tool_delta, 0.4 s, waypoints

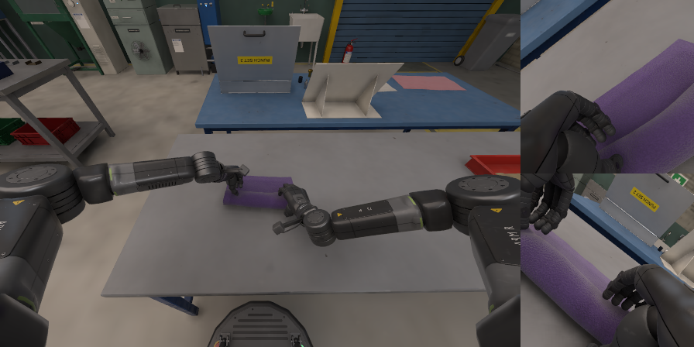R 88 576 384, -16 91 38, -19 -40 90, 58, tips 15 10 124, 21 83 126, 4 83 126, -12 84 122, -27 86 109. L -86 559 436, 15 98 -10, -19 -7 -98, 23, tips 15 -28 124, 21 -67 125, 4 -66 125, -12 -64 122, -28 -67 109. Base. Head 0 46. Camera 607, 0 73 68, 100 0 0

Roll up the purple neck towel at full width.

R500500500500500500499t500500500i500500500m500500500r500500500l500500500 L502509500483503497492t500497500i500504500m500505500r500504500l500504500 B500500500
